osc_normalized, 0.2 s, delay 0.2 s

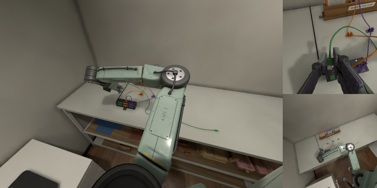R 787 -63 128, 43 -47 -77, -75 -66 -1, 15. Base. Head -20 41. Camera 235 -29 543, 71 -26 -66, -34 -94 0

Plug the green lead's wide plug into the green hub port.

[-0.073, 0.035, 0.029, -0.248, -0.253, 0.095, 1.00, 0.000, 0.000, 0.000, 0.000, 0.000]
